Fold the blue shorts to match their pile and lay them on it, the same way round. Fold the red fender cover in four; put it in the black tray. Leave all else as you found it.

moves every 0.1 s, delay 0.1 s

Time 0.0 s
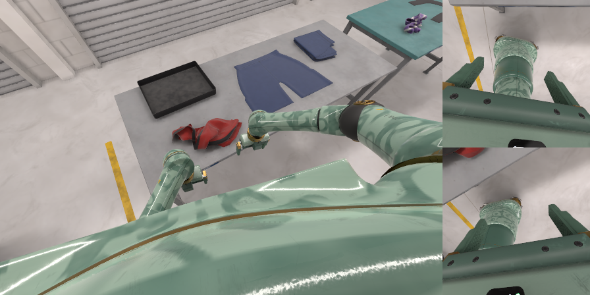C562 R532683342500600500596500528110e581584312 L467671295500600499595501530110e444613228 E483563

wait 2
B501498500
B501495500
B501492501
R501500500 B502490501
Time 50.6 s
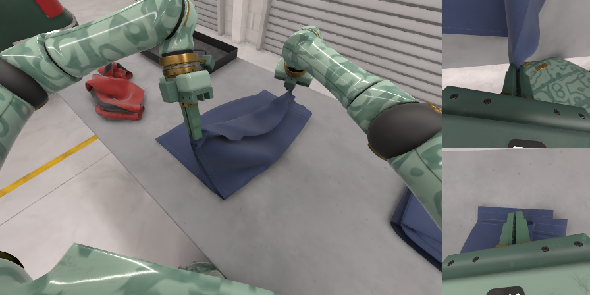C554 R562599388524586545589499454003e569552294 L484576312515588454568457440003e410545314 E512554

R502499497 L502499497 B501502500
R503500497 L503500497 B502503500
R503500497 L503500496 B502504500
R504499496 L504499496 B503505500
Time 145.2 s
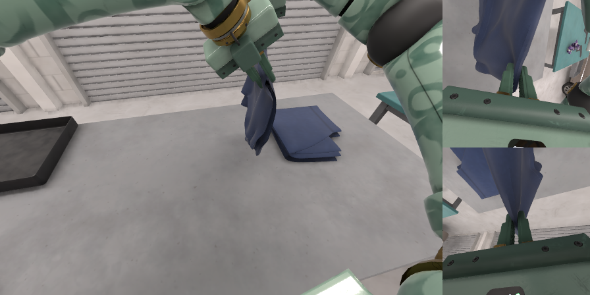C546 R526539384526590536404526505008e563516322 L521539336559574531579439497011e428510278 E480546

B490446519
B490445519
B490445519
B490444520
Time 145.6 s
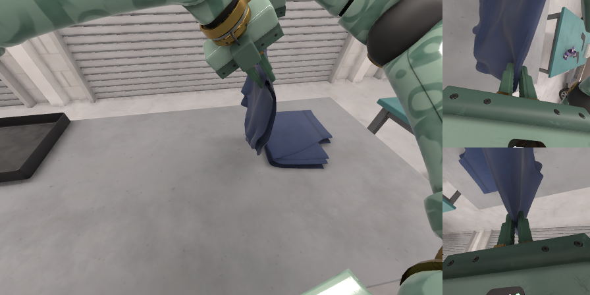C546 R526539384526590536404526505008e563516322 L521539336559574531579439497011e428510279 E480546

B490445520
B490445520
B490446519
B490446519
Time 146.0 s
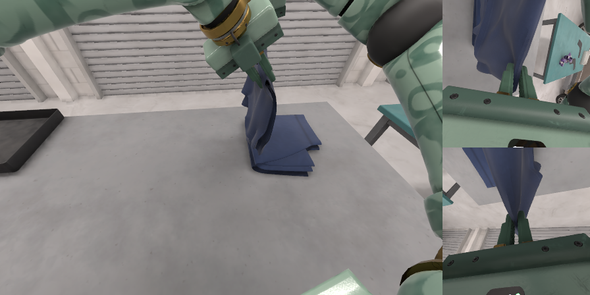C546 R526539384526590536404526505008e563516322 L521539336559574531579439497011e428510279 E480546

B491448518
B491450518
B491453517
B491455516
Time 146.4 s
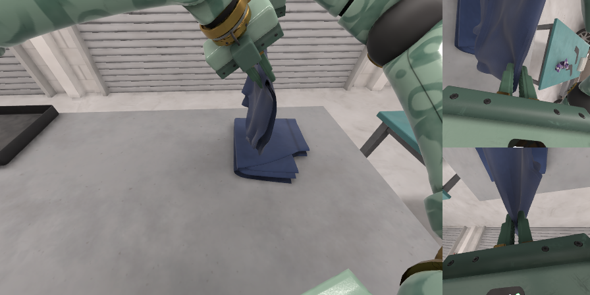C546 R526539384526590536404526505008e563516322 L521540336559574531579439497011e428510278 E480546

B492457515
B493459514
B493462513
B493466513
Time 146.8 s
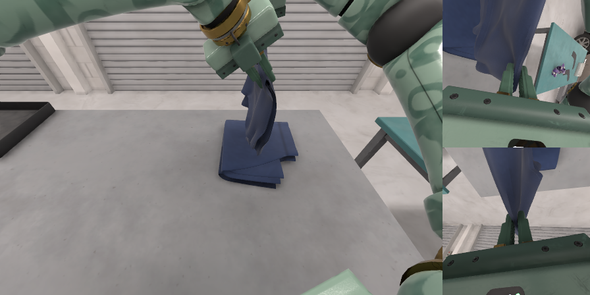C546 R526539384526590536404526505008e563516323 L521540336559574531579439497011e428510278 E480546

B494470511
B495473510
B496476508
B496480507
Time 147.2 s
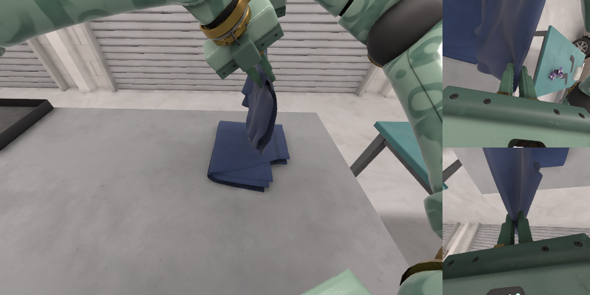C546 R526539384526590536404526505008e564516323 L521539336559574531579439497011e429510278 E480546

B497484506
B498488504
B498492503
hold
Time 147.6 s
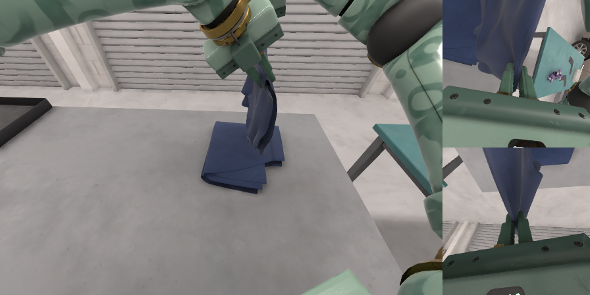C546 R526539384526590536404526505008e565516323 L521539336559574531579439497011e430510278 E480546

hold
hold
hold
hold
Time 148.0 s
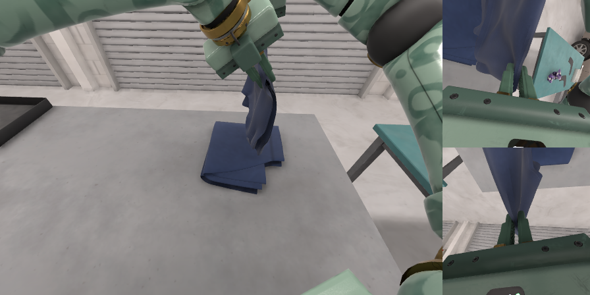C546 R526539384526590536404526505008e565516323 L521539336559574531579439497011e430510278 E480546

hold
hold
R500499499 L500499499
hold
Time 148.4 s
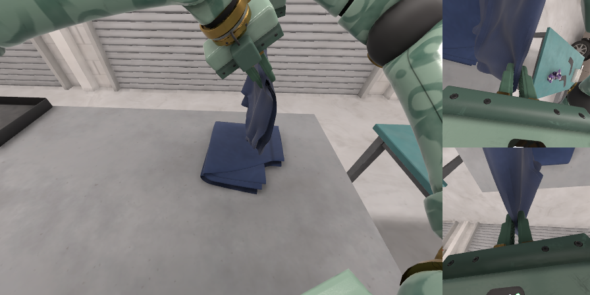C546 R526539384526590536404526505008e565516323 L521539336559574531579439497011e430510278 E480546

hold
hold
hold
hold
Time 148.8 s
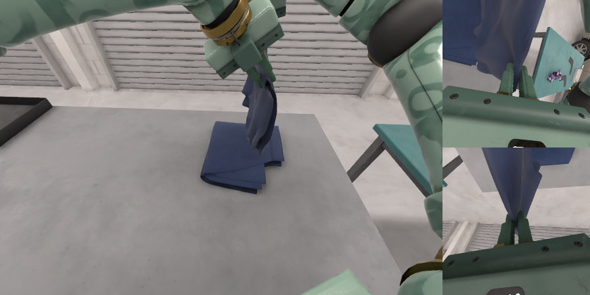C546 R526539384526590536404526505008e565516323 L521540336559574531579439497011e430510278 E480546

hold
hold
hold
hold
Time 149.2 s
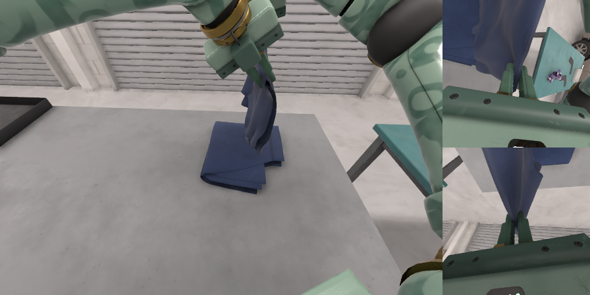C546 R526539384526590536404526505008e565516323 L521540336559574531579439497011e430510278 E480546

hold
hold
hold
hold
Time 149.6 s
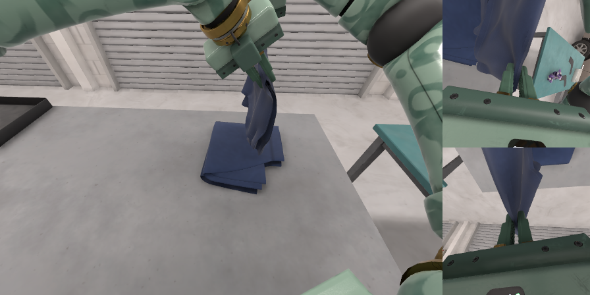C546 R526539384526590536404526505008e565516323 L521540336559574531579439497011e430510278 E480546

hold
hold
hold
hold
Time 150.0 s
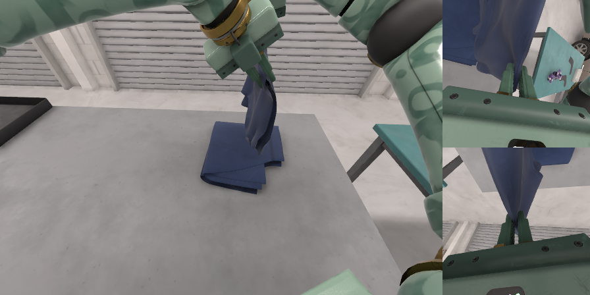C546 R526539384526590536404526505008e565516323 L521540336559574531579439497011e430510278 E480546

hold
hold
hold
hold
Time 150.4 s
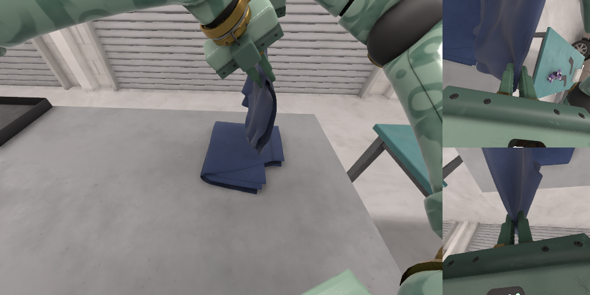C546 R526539384526590536404526505008e565516323 L521540336559574531579439497011e430510278 E480546

hold
hold
R506499498 L506499497500500499500
R513499496500500499500 L513499495500500497500
